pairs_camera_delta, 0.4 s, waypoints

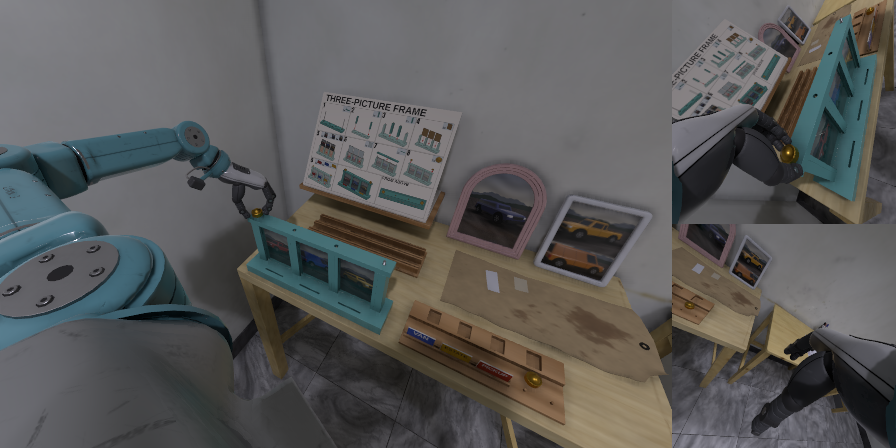R 469 334 103, 0 77 63, 77 -40 49, 96, tips 15 -12 123, 21 106 124, 4 106 125. L -204 -33 693, -1 78 63, -90 26 -34, 32, tips 16 -23 125, 21 -70 125, 4 -70 125. Base. Head 51 39. Camera 607, 0 -77 -63

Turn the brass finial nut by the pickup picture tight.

R: position x=+0 y=+0 z=+1 rotation rx=+0.0 ry=-0.1 rz=+0.1 thumb thumb_x=+0 thumb_y=+0 thumb_z=+0 middle middle_x=+0 middle_y=+0 middle_z=+0 | L: position x=+1 y=+0 z=-1 rotation rx=+0.3 ry=-27.3 rz=-22.6 grip=-1 thumb thumb_x=-1 thumb_y=+0 thumb_z=+0 index index_x=+0 index_y=+1 index_z=+0 middle middle_x=+0 middle_y=+1 middle_z=+0 | base forward=+0 left=+0 turn_left=+0.0
